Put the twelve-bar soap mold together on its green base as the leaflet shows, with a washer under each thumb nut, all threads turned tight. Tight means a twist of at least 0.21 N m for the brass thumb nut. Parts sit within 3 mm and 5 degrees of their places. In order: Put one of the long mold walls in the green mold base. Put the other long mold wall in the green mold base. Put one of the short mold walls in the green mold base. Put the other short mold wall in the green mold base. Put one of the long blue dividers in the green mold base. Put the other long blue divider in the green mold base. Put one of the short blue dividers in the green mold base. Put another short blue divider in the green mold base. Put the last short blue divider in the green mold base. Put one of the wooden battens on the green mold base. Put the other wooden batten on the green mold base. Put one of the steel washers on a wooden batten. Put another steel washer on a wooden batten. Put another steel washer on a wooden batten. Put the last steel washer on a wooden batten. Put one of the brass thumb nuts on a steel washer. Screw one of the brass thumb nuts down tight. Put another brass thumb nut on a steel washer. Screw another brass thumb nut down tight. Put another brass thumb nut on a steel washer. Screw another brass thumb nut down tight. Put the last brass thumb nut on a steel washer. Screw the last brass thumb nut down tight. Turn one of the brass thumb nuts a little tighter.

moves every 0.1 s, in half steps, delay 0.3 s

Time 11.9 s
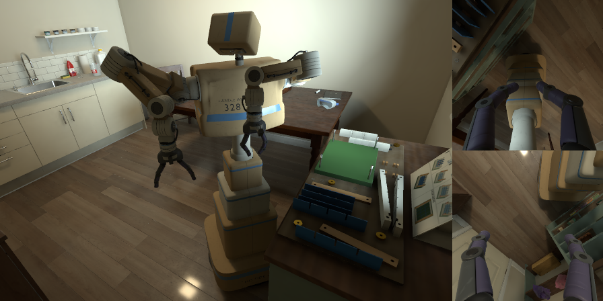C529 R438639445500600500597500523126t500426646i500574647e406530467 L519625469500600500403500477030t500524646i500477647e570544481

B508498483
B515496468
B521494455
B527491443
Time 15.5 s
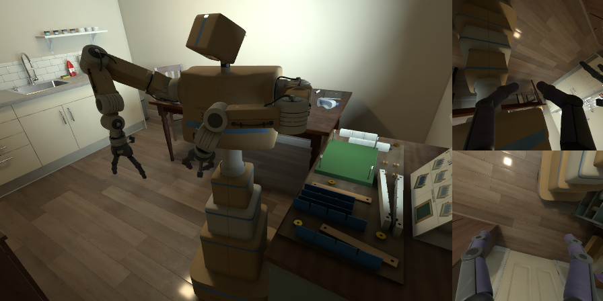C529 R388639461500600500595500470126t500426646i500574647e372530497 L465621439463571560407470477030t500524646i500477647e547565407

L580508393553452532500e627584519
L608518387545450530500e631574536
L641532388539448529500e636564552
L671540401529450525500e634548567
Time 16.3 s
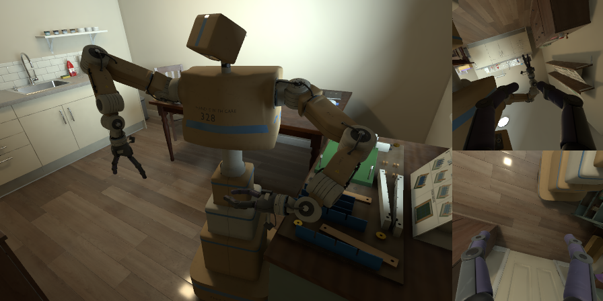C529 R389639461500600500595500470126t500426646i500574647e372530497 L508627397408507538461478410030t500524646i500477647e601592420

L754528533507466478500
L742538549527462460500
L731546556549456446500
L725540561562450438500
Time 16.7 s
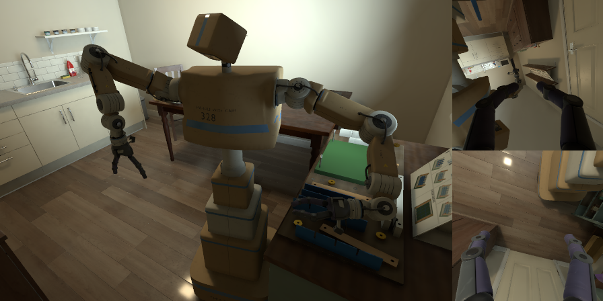C529 R389639461500600500595500470126t500426646i500574647e371530497 L561635395401512510488483402030t500524646i500477647e625585442

L709522563562446438500
L685500558554450442500
L668486556548454443500
L639480551543462447500e488420499
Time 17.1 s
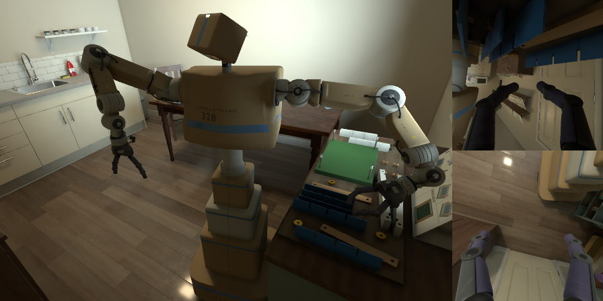C529 R389639461500600500595500470126t500426646i500574647e372530497 L608644405415552489523519405030t500524646i500477647e633567455

L613476555542468453500e479428481
L584476557538474463500e476446471
L568474561533480469500e479460474
L555474554530484474500e481470475
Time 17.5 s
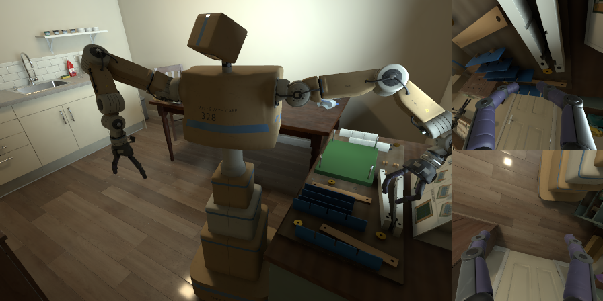C529 R389639461500600500595500470126t500426646i500574647e372530497 L640641415445583490559531425030t500524646i500477647e631551456

L545474548526486476500e479474474
L536472539524488480500e479478474
L527474531520490482500e482484476
L521478522515492486500e485488480
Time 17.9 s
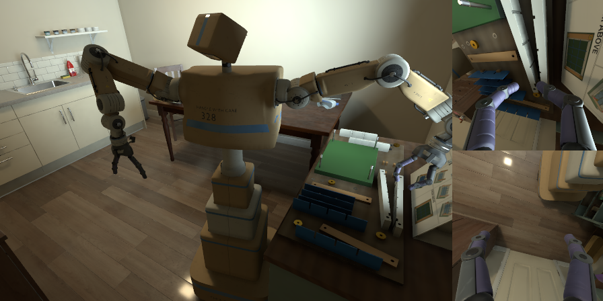C529 R389639461500600500595500470126t500426646i500574647e372530497 L654637427463593504574532441030t500524646i500477647e627544450

L515482517512494489500e489492485
L508486513507496493500e492496487
L504490508503498495500
L502494504501500498500
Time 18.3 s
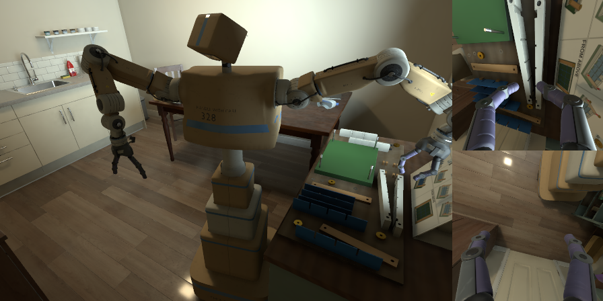C529 R389639461500600500595500470126t500426646i500574647e372530497 L659632431473595513581530450030t500524646i500477647e624541446

hold
hold
hold
hold
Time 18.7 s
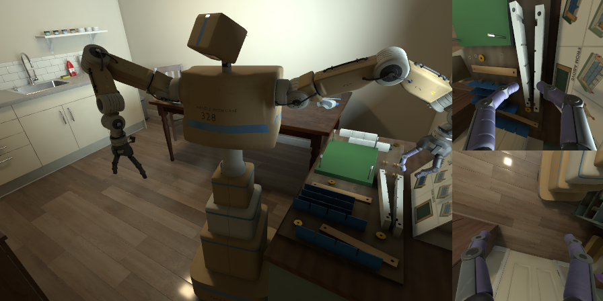C529 R389639461500600500595500470126t500426646i500574647e372530497 L660632432475596515582529451030t500524646i500477647e623540445

L496496502
L493496503
L493496503
hold
L498496503
hold
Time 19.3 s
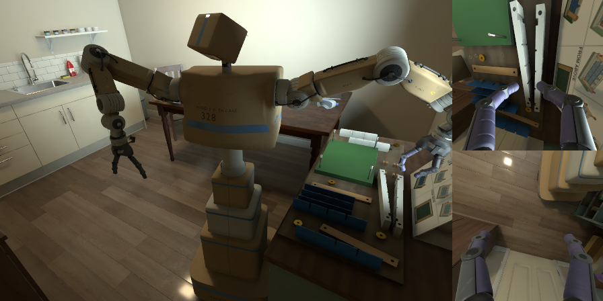C529 R389639461500600500595500470126t500426646i500574647e372530497 L659632432475596515582529451030t500524646i500477647e623540445

hold
L497512501
L496534499
L495560497500502500500
L495578494
L493578493500502500500
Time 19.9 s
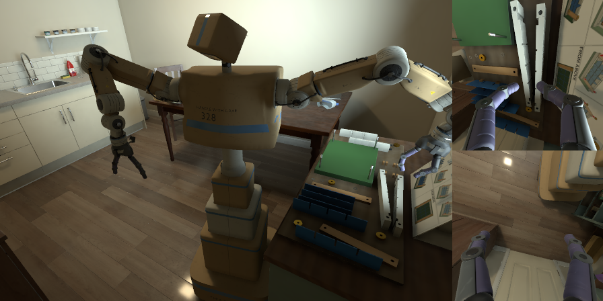C529 R389639461500600500595500470126t500426646i500574647e372530497 L659634432475596515582529451030t500524646i500477647e623542444

L495566494501502498500
L495538497
L497516501498502499500
hold
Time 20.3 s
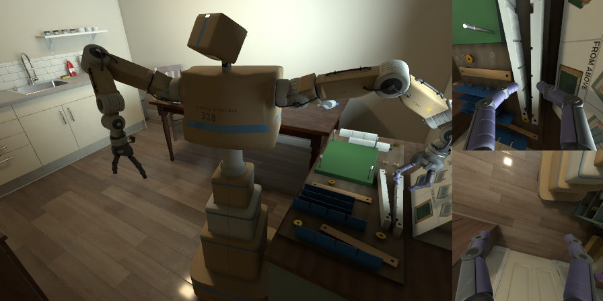C529 R389639461500600500595500470126t500426646i500574647e372530497 L658650430474595516581530450030t500524646i500477647e625553441

L499496502
hold
hold
L501510503
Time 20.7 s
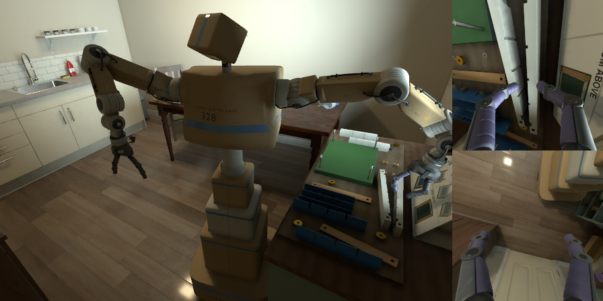C529 R389639461500600500595500470126t500426646i500574647e372530497 L657654430475596516581530449030t500524646i500477647e625555441

L501524503
L502536504
L501542503
L499534504
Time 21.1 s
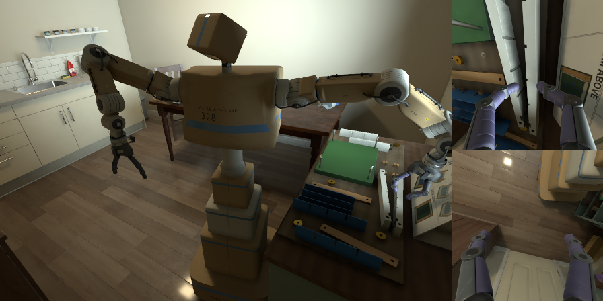C529 R389639461500600500595500470126t500426646i500574647e372530497 L657656430475595516581530449030t500524646i500477647e626557441

L498520503
L499506502
hold
hold
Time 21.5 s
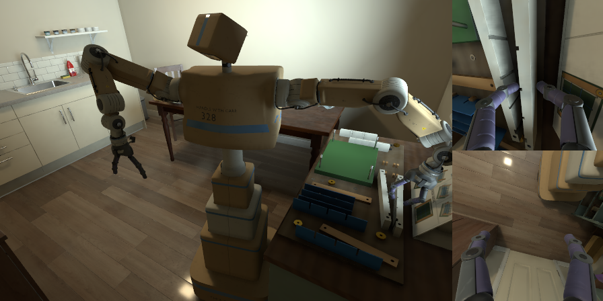C529 R389639461500600500595500470126t500426646i500574647e372530497 L658664430475595516580530449030t500524646i500477647e627563442

hold
Lt500494500i500505500
hold
Lt500494500i500505500
Lt500494500i500505500
Lt500499500i500505500
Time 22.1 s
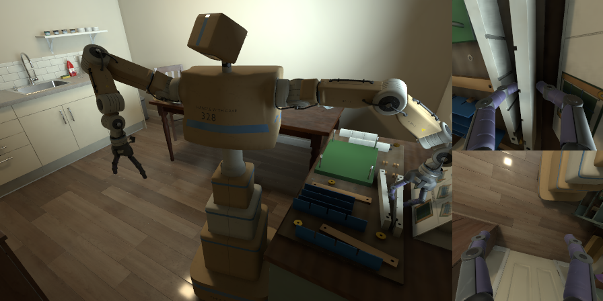C529 R389639461500600500595500470126t500426646i500574647e372530497 L658664430475596516581530449025t500520646i500479647e627563442

Lt500494497i500508497
Lt500483492i500524489
Lt500473486i500537478
L499486502t500471484i500539475
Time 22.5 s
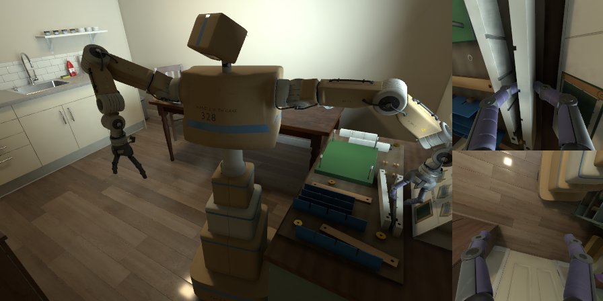C529 R389639461500600500595500470126t500426646i500574647e372530497 L658664430475596516581530449018t500517646i500483647e627563442

L496468502i500539476
L496440502
L497408501
L499414504
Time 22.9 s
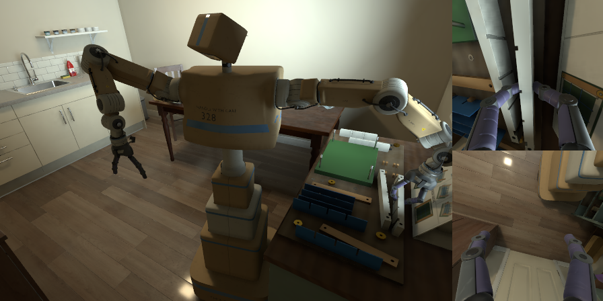C529 R389639461500600500595500470126t500426646i500574647e372530497 L658662430475596516581529449013t500515645i500485645e627561442

L499450504
hold
L502496501500500500500
hold
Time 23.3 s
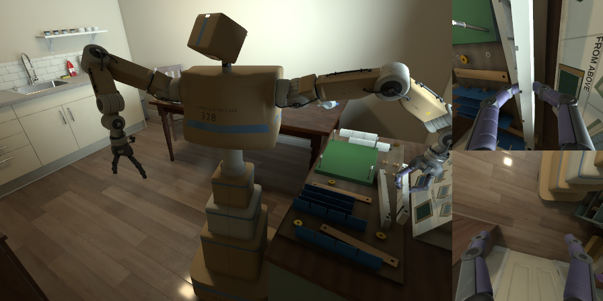C529 R389639461500600500595500470126t500426646i500574647e372530497 L658648430476596516581529449013t500515645i500485645e625550442

hold
L496494502 B496499500
B484497500
B468494500
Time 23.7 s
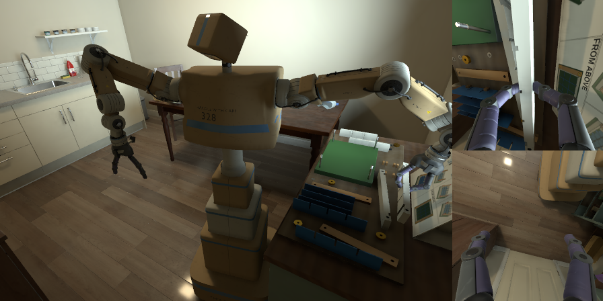C529 R389639461500600500595500470126t500426646i500574647e372530497 L658648430475596516581529449013t500515645i500485645e625550442

B456491500
B452490500
L496496502 B453491500
B463493500
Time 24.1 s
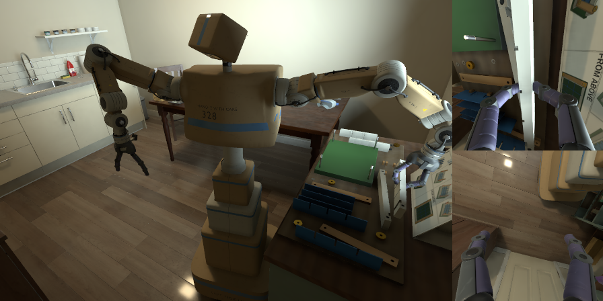C529 R390639473500600500595500470126t500426646i500574647e372530509 L659648442475596516581529449013t500515645i500485645e626550454

L499498494 B479496500
hold
hold
hold
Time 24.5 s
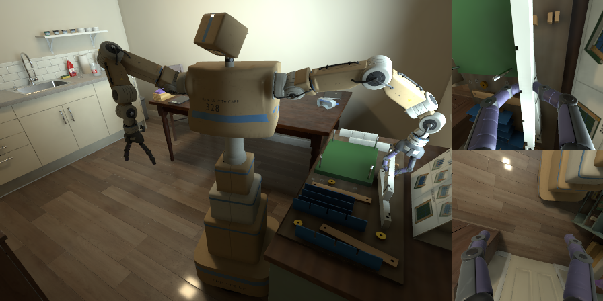C529 R392639489500600500595500470126t500426646i500574647e375530524 L661648458475596515581529449013t500515645i500485645e627550469

hold
hold
hold
hold
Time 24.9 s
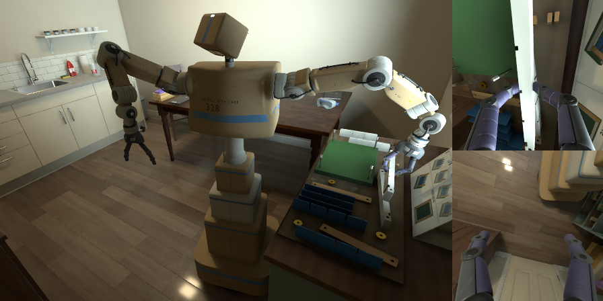C529 R392639488500600500595500470126t500426646i500574647e374530524 L661648457476596516581529449013t500515645i500485645e627550469

hold
hold
hold
L502482526498500499500
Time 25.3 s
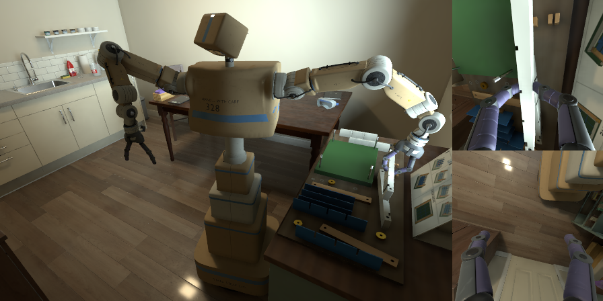C529 R392639488500600500595500470126t500426646i500574647e374530524 L661648457475596516581529449013t500515645i500485645e627550469

L507470551
L510456574498500496500
L511450590496500495500
L511450597496500495500
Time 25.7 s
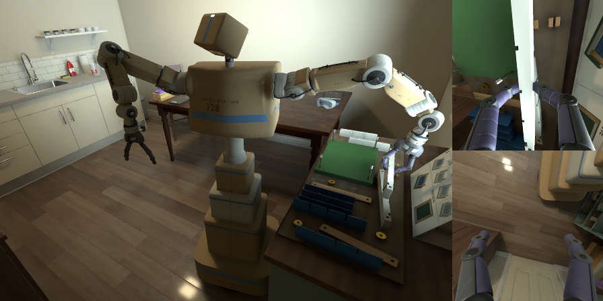C529 R392639488500600500595500470126t500426646i500574647e374530524 L662646462476596515581528449013t500515645i500485645e627547470

L513460598498500496500
L516474601499500494500
L515488599499500494500
L512496586498500496500
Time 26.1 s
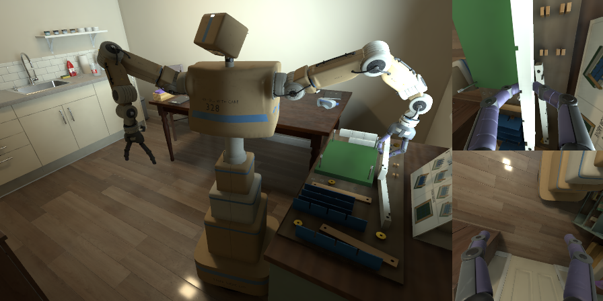C529 R392639488500600500595500470126t500426646i500574647e374530524 L665637481480597512582524448013t500515645i500485645e627538476

L507502565499500497500
L504500534
L501498513
hold
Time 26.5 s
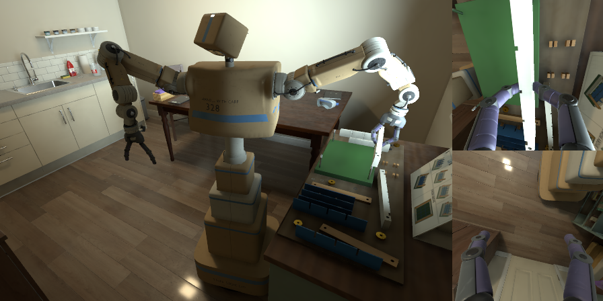C529 R392639488500600500595500470126t500426646i500574647e375530524 L667636498483598510583520448013t500515645i500485645e629538482

hold
L499494502
hold
hold
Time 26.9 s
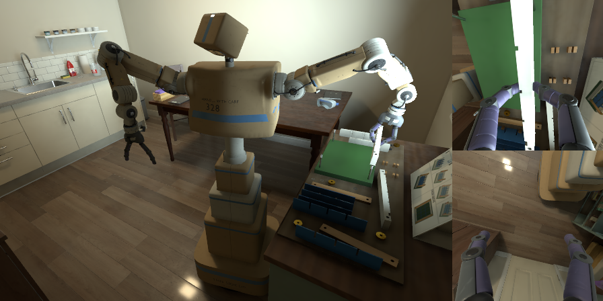C529 R392639488500600500595500470126t500426646i500574647e375530524 L668637500483598511583520448013t500515645i500485645e629538482

hold
L501494503
hold
L499496502
hold
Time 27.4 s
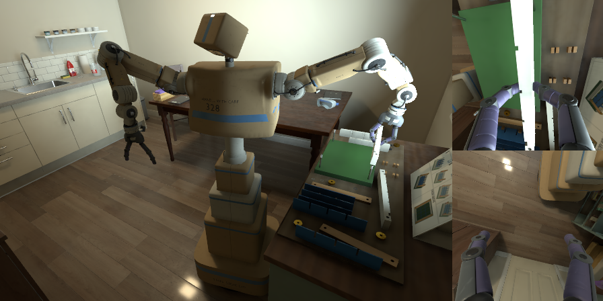C529 R392639488500600500595500470126t500426646i500574647e374530524 L668637500483598511583520448013t500515645i500485645e629538482

L497500501498500496500
L494508501494502491500e497504486
L496508502494502491500
L498504503
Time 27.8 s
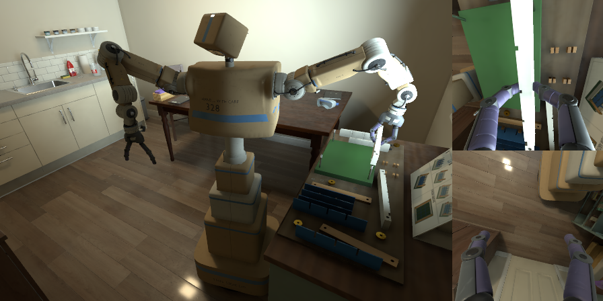C529 R392639488500600500595500470126t500426646i500574647e374530524 L668637499483598511583520448013t500515645i500485645e629538482

hold
hold
L499494502
hold
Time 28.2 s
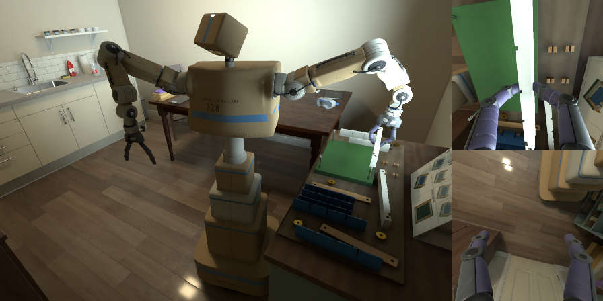C529 R392639488500600500595500470126t500426646i500574647e374530524 L668639499488599508583515446013t500515645i500485645e629539480

L498498503
L498502503
L499506502
L499506502
L499506502
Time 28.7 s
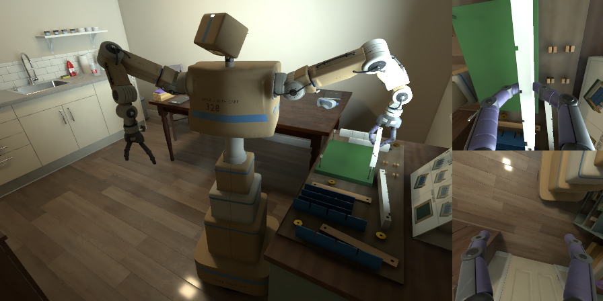C529 R392639488500600500595500470126t500426646i500574647e374530524 L667639499488599508583515446013t500515645i500485645e629539480

L498504503
hold
hold
hold
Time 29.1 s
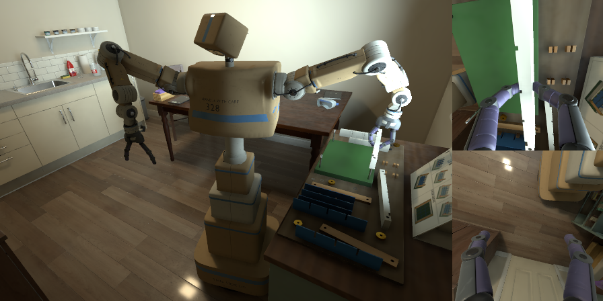C529 R392639488500600500595500470126t500426646i500574647e374530524 L668642499488599508583515446013t500515645i500485645e630540480

L499506502
L499516502
L499514502
hold
hold
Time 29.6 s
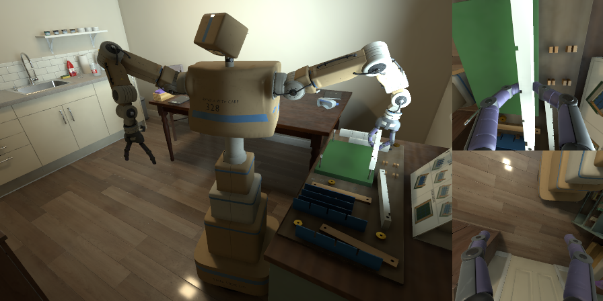C529 R392639488500600500595500470126t500426646i500574647e374530524 L667644499487599508583515446013t500515645i500485645e630542480

hold
L499510502
L499526502
L499536502
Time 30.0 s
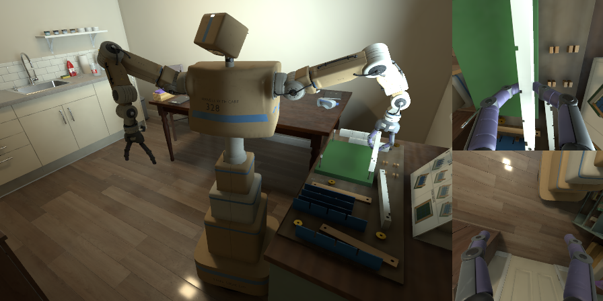C529 R392639488500600500595500470126t500426646i500574647e374530524 L667645499488599508583515446013t500515645i500485645e630542480

L501534503
L499534504
L498530503
L499522502
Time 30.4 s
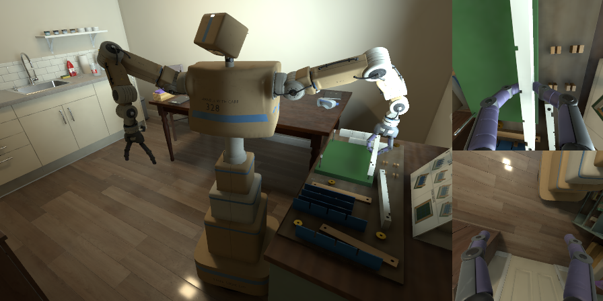C529 R392639488500600500595500470126t500426646i500574647e375530524 L668652499487599508583515446013t500515645i500485645e632547481

L499512502
L499504502
hold
hold
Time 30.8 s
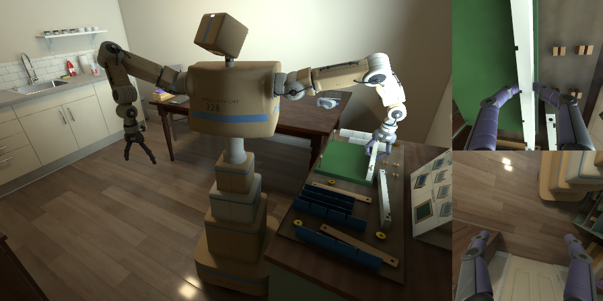C529 R392639488500600500595500470126t500426646i500574647e374530524 L668658499488599508583515446013t500515645i500485645e634551481

hold
Lt500485494i500521491
Lt500501500i500501500
Lt500502500i500498500
Lt500504500i500496500
Lt500509500i500491500
Lt500509500i500490500
